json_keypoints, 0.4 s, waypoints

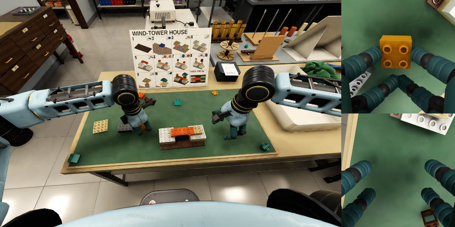R 354 -228 105, 3 2 -100, 94 34 3, 56, tips 18 -36 131, 19 37 131, -19 36 131, -19 -35 131. L 396 102 63, 1 0 -100, -80 -60 0, 24, tips 19 18 130, 19 -23 131, -19 -5 130, -19 4 130. Base. Head -4 54. Camera 126 -5 532, 58 -4 -81, -7 -100 0
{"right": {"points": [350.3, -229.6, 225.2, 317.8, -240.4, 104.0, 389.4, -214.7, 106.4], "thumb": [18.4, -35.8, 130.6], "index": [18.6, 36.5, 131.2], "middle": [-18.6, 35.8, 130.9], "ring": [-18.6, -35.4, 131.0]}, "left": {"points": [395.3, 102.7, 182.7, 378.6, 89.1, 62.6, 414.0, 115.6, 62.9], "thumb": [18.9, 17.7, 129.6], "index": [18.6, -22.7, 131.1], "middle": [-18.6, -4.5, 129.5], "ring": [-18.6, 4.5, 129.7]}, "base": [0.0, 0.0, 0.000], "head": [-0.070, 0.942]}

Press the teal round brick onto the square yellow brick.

{"right": {"points": [326.2, -346.7, 210.9, 302.0, -374.1, 90.5, 352.4, -317.6, 91.3], "thumb": [18.4, -35.6, 130.5], "index": [18.6, 36.2, 131.1], "middle": [-18.6, 35.9, 130.9], "ring": [-18.6, -35.0, 130.5]}, "left": {"points": [371.9, 47.1, 218.1, 360.4, 43.7, 97.7, 389.0, 51.4, 98.4], "thumb": [18.2, -12.8, 112.9], "index": [17.6, 25.3, 97.1], "middle": [-18.6, 33.9, 94.0], "ring": [-18.6, -33.9, 94.2]}, "base": [-0.1, 0.1, 0.000]}
